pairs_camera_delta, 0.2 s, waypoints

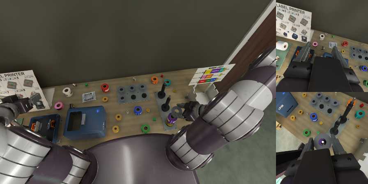R 217 102 745, -54 7 84, 59 -68 43, 57. L -498 29 606, -20 -32 93, 97 -21 14, 72. Base. Camera 905, 0 -53 -85

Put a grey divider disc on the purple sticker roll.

R: position x=+0 y=+7 z=+12 rotation rx=+1.0 ry=-1.9 rz=+1.2 grip=-5 | L: position x=+0 y=+0 z=+0 rotation rx=+0.1 ry=+0.0 rz=+0.0 | base forward=+0 left=+0 turn_left=+0.0
